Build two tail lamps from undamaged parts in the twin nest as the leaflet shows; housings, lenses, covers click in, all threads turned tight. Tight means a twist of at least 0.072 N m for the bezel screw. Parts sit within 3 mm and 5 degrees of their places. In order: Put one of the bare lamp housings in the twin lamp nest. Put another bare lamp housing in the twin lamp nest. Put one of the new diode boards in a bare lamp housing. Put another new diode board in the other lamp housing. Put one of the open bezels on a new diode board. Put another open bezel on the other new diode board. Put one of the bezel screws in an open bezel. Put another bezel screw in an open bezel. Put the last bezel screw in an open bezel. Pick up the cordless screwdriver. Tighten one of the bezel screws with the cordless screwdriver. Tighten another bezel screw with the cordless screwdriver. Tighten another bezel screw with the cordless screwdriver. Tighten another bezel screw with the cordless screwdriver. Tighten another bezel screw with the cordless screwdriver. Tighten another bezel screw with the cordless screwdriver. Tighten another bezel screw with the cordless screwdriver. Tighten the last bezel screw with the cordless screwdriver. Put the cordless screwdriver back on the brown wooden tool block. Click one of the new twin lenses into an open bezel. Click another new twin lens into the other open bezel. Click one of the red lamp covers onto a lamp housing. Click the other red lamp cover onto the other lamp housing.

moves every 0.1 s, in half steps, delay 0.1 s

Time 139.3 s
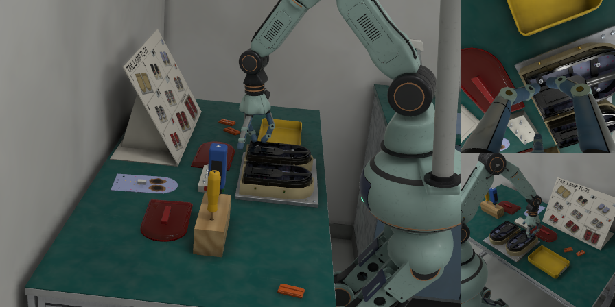C524 R531701729510600499556494417078t500495645i521512647m403556627e574569706

R471476471498510499500
R445484449499518497500
R427498436499524497500
R422508430499526497500
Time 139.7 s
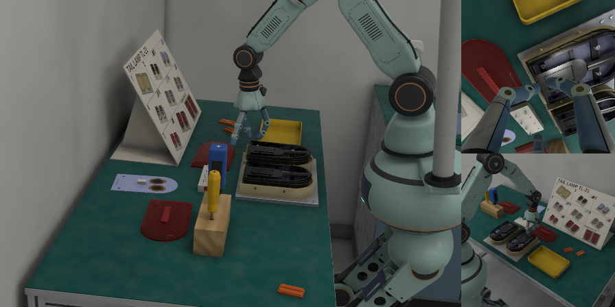C524 R523696721511599498547493412078t500496644i521512647m403556627e570571702

R421516427498528496500
R424524429498526496500
R437534442498522499500
R454540458498516499500
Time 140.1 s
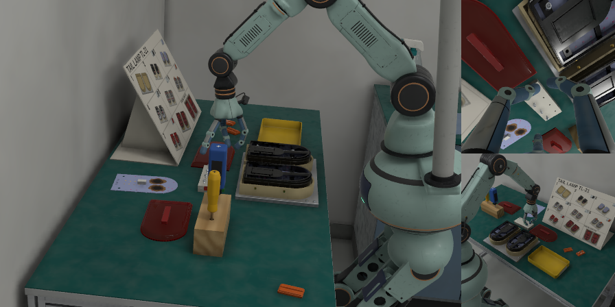C524 R506701706513599495529492405078t500496644i521512647m403556627e560581696

R475534476
R493524493499502502500
R498514499
hold
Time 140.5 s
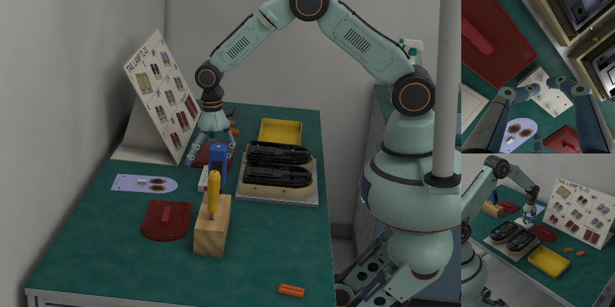C524 R502707701513599494524491403078t500496644i521512647m403556627e556586695

R500502500
hold
hold
hold
R500510500
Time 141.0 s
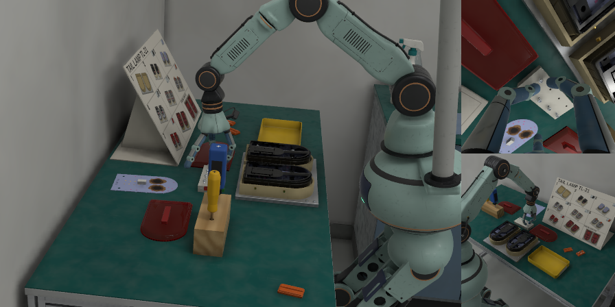C524 R501708701513599494524491403078t500496644i521512647m403556627e556586695

R500520500500502500500
R500522500
R500516500
R500510500
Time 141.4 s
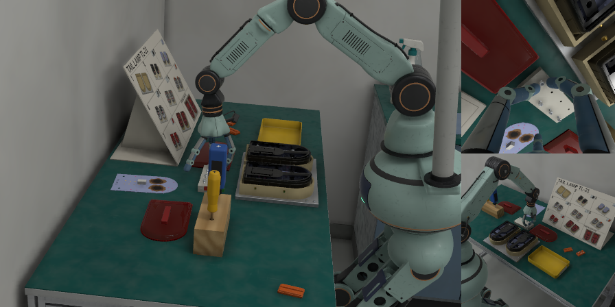C524 R501711701513599494523491403078t500496644i521512647m403556627e554588696

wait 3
Ri499499500
hold
hold
Ri499499500
hold
Ri499499500
hold
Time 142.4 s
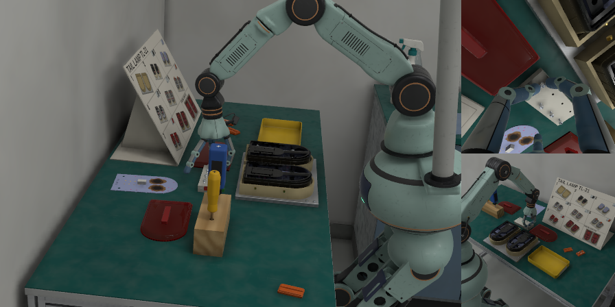C524 R501712701513599494523491403077t500496644i520511647m403556627e554588696

Ri499500500
Ri499500500
Ri499500500
hold
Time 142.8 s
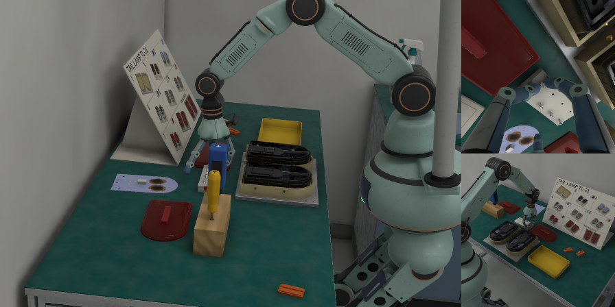C524 R501712701513599494523491403077t500496644i519511647m403556627e554588696

Ri499499500
hold
hold
hold
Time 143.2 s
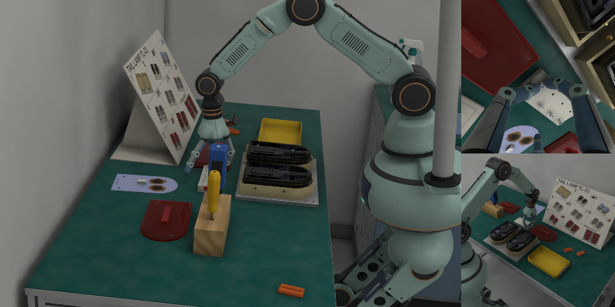C524 R501712701513599494523491403076t500495644i518510647m403556627e554588696

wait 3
R500498500i499500500
R500488500
R502474501500498500500
R512450503500496500500
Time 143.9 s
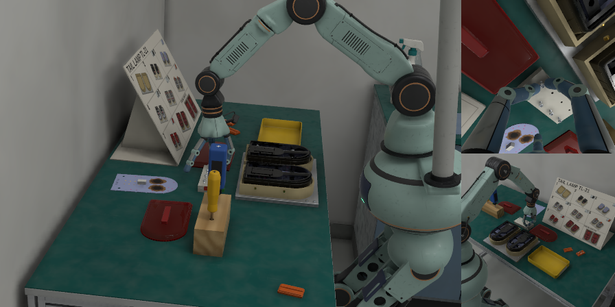C524 R502710701513599494524491403076t500495644i518511647m403556627e555586696

R526432508502492501500
R554436516501480503500
R577454524501470503500
R587476528501468503500
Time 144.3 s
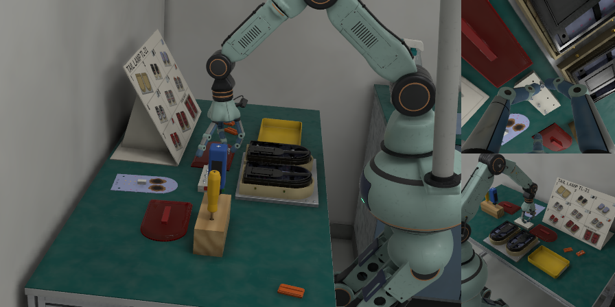C524 R512697705511599496537492407076t500495644i518511647m403556627e566573696

R585492527501470503500
R571508523502474501500t500501500i500499500
R550520516502480501500
R528524509
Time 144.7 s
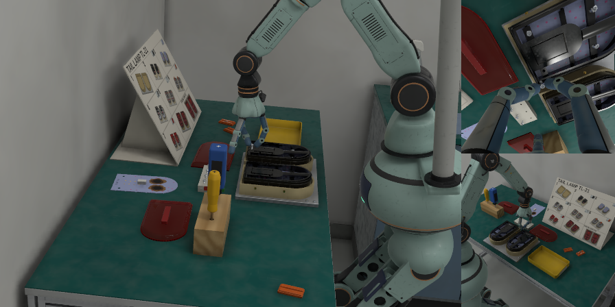C524 R528698710509600499555494416076t500496644i518510647m403556627e574567697

R508520503
R500512500501500498500t500499500i499500500
R500506500t500498501
R500502500
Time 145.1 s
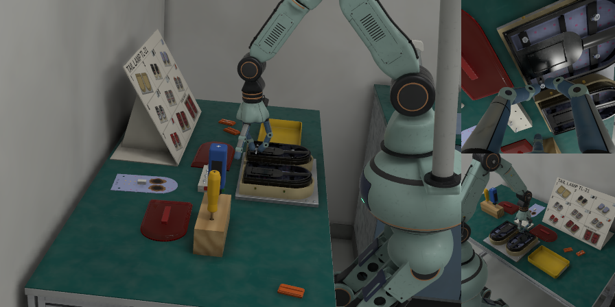C524 R529701710510600499555494417076t500495645i518510648m403556627e572568697

hold
Rt500501500
Rt500501500
hold
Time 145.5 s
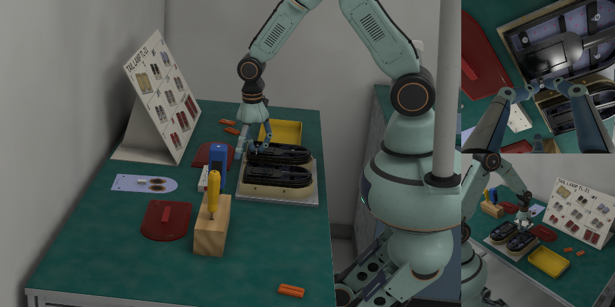C524 R529701710510599499555494417076t500495645i518510648m403556627e572568697

hold
hold
R499504502
R499508502
R500510500
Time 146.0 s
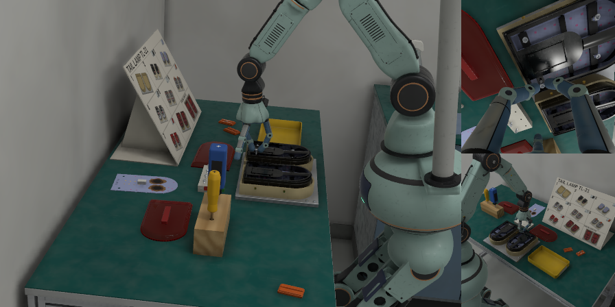C524 R529701710510599499555494417076t500495645i518510648m403556627e572569698

R499506497
R499504497
R499504497
R498506499
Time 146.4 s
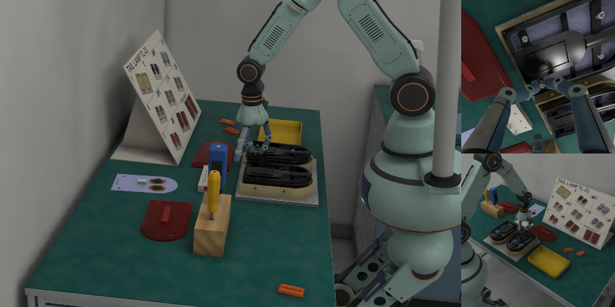C524 R529703710510599499555494417076t500495645i518510648m403556627e571569698

R498506499
hold
R500504500
R500504500
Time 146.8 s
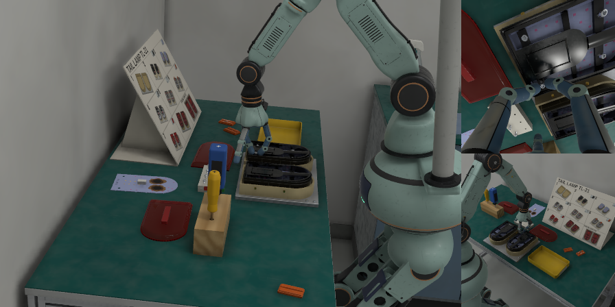C524 R528704710510599499555494417076t500496645i518511648m403556627e570570698

R500504500
hold
hold
hold
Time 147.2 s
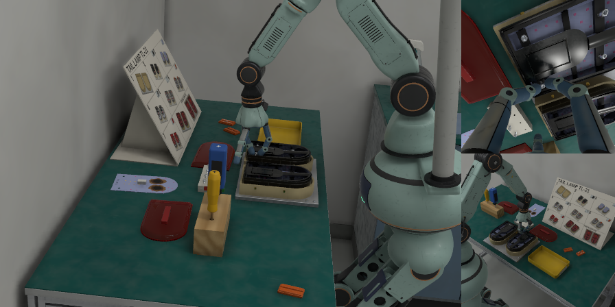C524 R529704710510599499555494417075t500497644i518511648m403556627e570570698

hold
hold
R500496500
R500490500
R500488500
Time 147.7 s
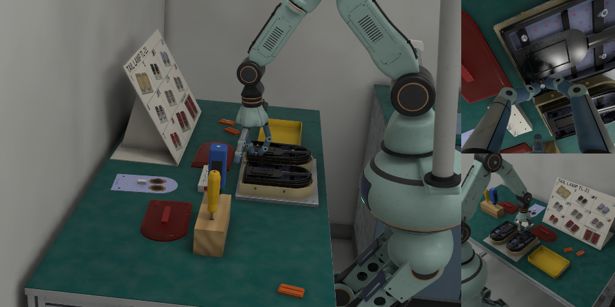C524 R529703710510599499555494417076t500496645i518511648m403556627e571569698

R500490500
R500492500
hold
hold
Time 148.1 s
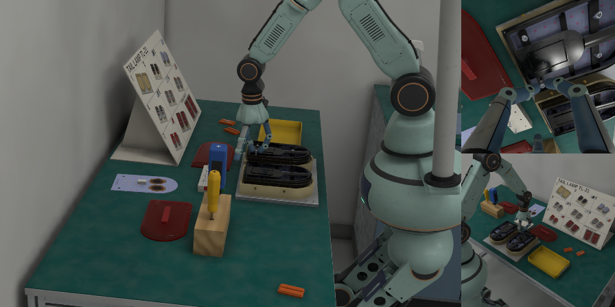C524 R529701710510599499555494417076t500495645i518511648m403556627e572568697

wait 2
R501502503
R501506506
R499508504
R500506500
R499504497
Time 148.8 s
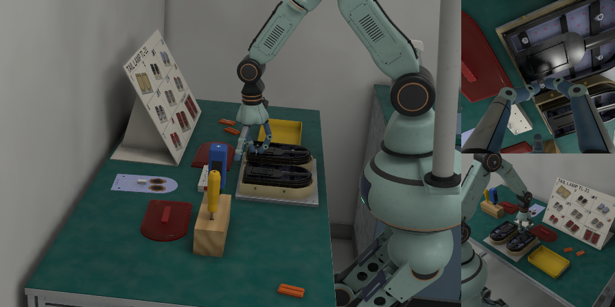C524 R529703710510599499555494417076t500495645i518511648m403556627e571569698

R499504497
R499504497
R499504497
R500504500
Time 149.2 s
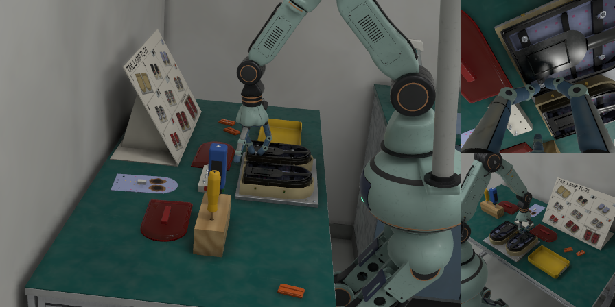C524 R529703710510599499555494417076t500495645i518511648m403556627e571570698

R500504500
R500504500
R500504500
hold
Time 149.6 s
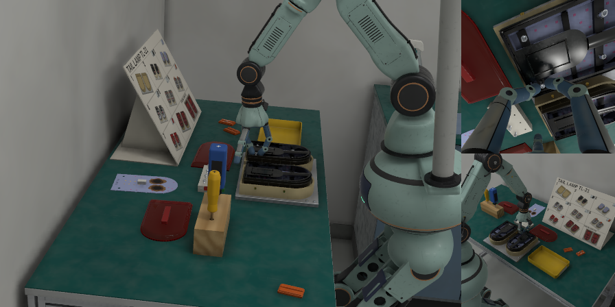C524 R529704710510599499555494417075t500497645i518511648m403556627e570570698

hold
hold
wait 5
Rt500499500i501500500
hold
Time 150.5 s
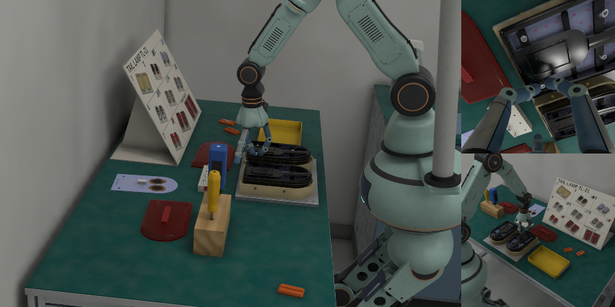C524 R529704710510599499555494417075t500497644i518511648m403556627e570570698

hold
Rt500498501i501501500
hold
hold
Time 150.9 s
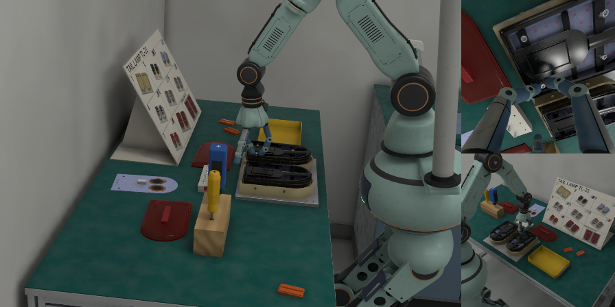C524 R529704710510599499555494417076t500497644i520511648m403556627e570570698

hold
hold
hold
R500490500t500497502
R498478499t500496502
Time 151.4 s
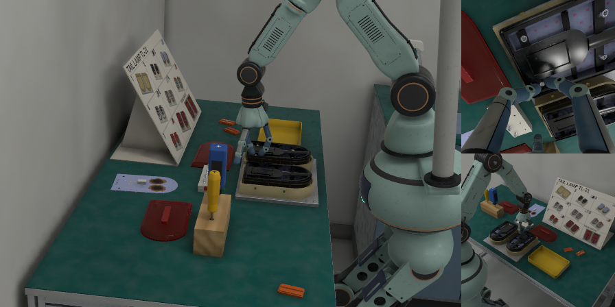C524 R529703710510599499555494417078t500495645i520512648m403556627e571569698

R489460491t500498501
R475448479t500501499i501500499
R454462458499500497500
R434484440t500502499i501501499
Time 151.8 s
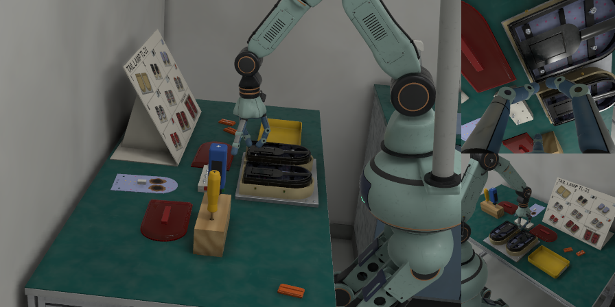C524 R523694705510599499555494417078t500495645i520512647m403556627e573567694

R425502432499500497500
R423510431
R427516433498500499500
R428520434498500499500
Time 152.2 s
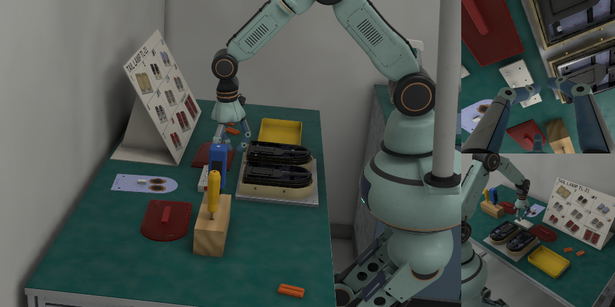C524 R507696690513599499555492417078t500496645i521512647m403556627e564575688

R430526435499500497500
R434532440
R448536452498500499500
R466538468
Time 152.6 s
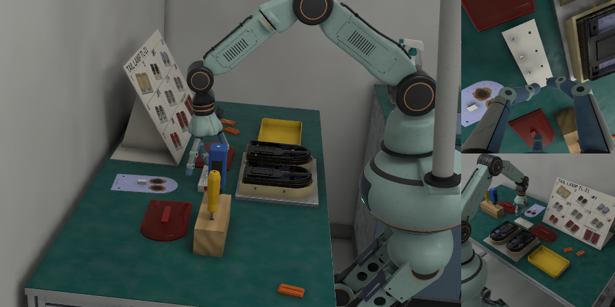C524 R493703677515599499555491417078t500496645i521512647m403556627e553588682

R482530484
R493522496
R498510499
R500506500
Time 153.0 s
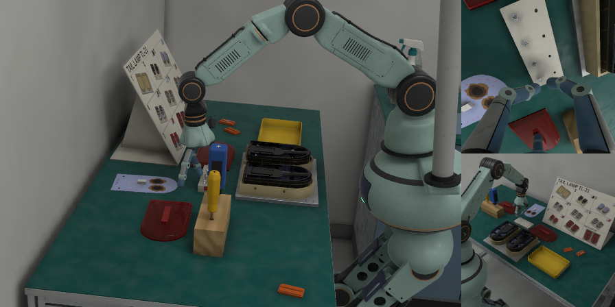C524 R491708675515599499555491417078t500496645i521512647m403556627e551592681

hold
hold
hold
R500510500
R502520501
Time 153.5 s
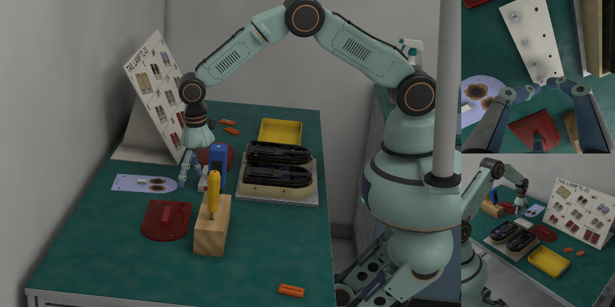C524 R491708675514599499555491417078t500496645i521512647m403556627e550593681

R500522500
R500516500
R500510500
hold
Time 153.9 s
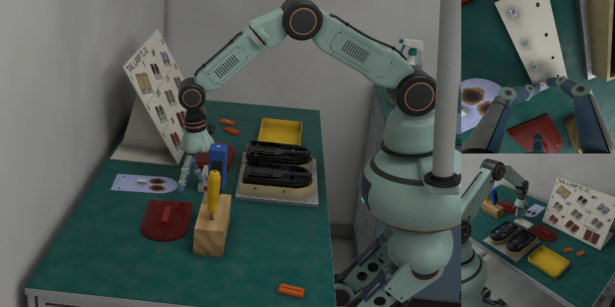C524 R491712675514599499555491417078t500496645i521512647m403556627e549595681

hold
Rt500499501
Rt500499500i499499500
hold
Rt500498501
Rt500499500i499499500
Rt500500501
Ri499499500
Rt500501500
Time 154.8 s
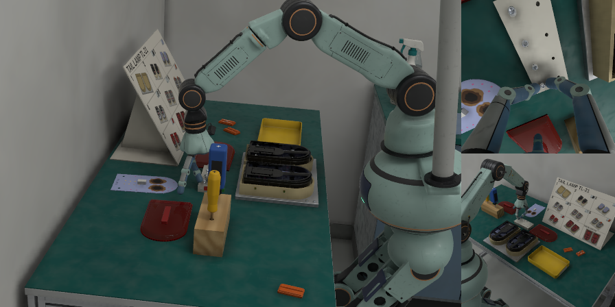C524 R491712675514599499555491417077t500495645i520511647m403556627e549595681

Ri499499500
Rt500499500
Ri499500500
Rt500498501i499500500
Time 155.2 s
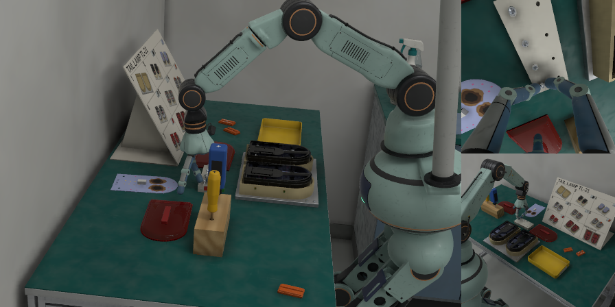C524 R491712675514599499555491417076t500495645i519511647m403556627e549595681

Rt500498501
Rt500497501i499499500
hold
Rt500498501
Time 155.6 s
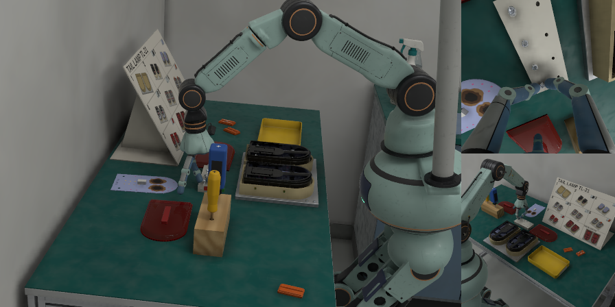C524 R491712675514599499555491417077t500494645i518510647m403556627e549595681

Rt500500501i499499501
Rt500501500i499500500
Rt500501500i499500500
Ri499500500
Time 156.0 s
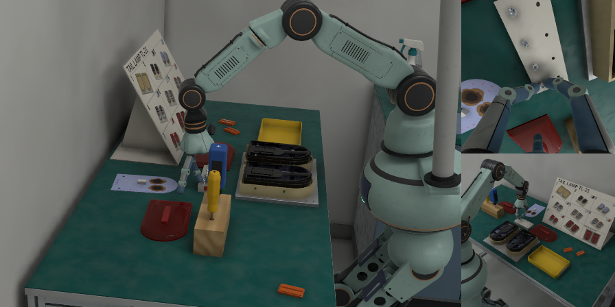C524 R491712675514599499555491417076t500495645i518510647m403556627e549595681

hold
hold
hold
Ri500499500
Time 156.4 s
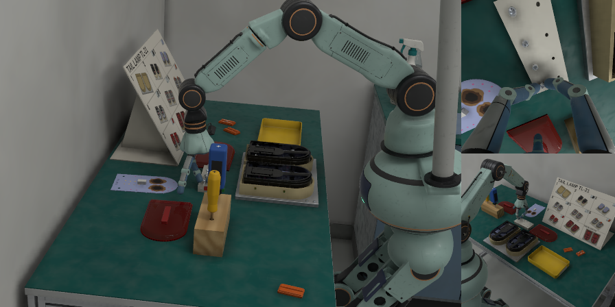C524 R491712675514599499555491417076t500495645i518510648m403556627e549595681

hold
R500492500
R500480500
R511460505
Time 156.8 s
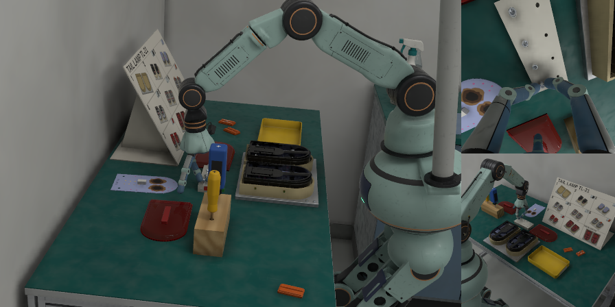C524 R491709675514599499555491417076t500495645i518510648m403556627e550594681

R530440512i499500500
R556438520499500502500
R583454526501500503500
R601468525
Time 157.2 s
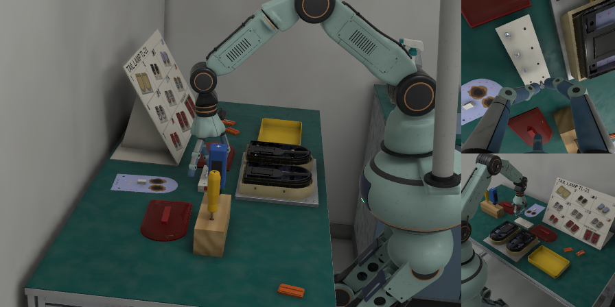C524 R502699679512599498555492417076t500495645i518510648m403556627e560579683

R608476521
R607482515500500500500
R608484513
R608486511
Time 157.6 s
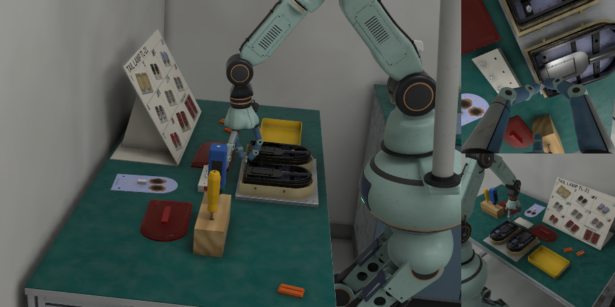C524 R526694683511599499555493417076t500495645i518510648m403556627e575565685

R603490507
R592498505500500500500
R585506505
R569516504
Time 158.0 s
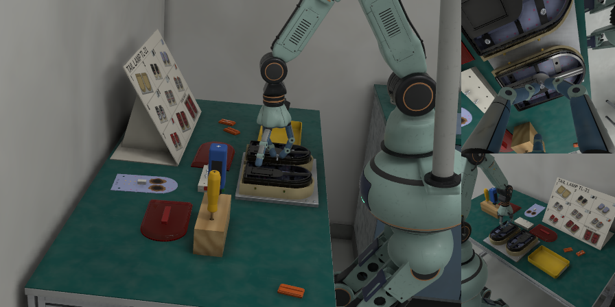C524 R547694685510599498555493417076t500495645i518510648m403556627e587557686

R548528503
R529532503
R511528502
R502518501
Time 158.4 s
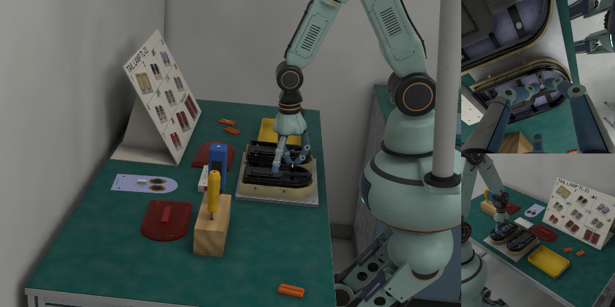C524 R554700685511599498555493417076t500495645i518510648m403556627e585559686

R498508499
Ri500499500
R500502500
hold
